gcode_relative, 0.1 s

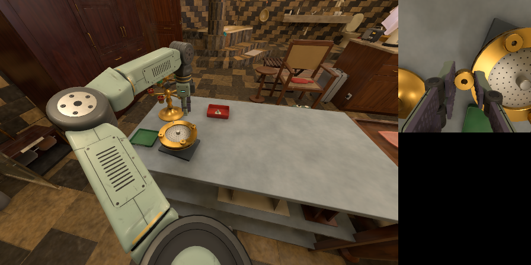R 783 30 155, 1 0 -100, -100 9 -1, 23. Base. Head -3 44. Camera 238 -4 525, 72 -4 -69, -5 -100 0

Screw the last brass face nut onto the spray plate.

G91 G1 X-7.0 Y18.8 Z-1.7 A0.3 B-0.1 C12.2 S0.5
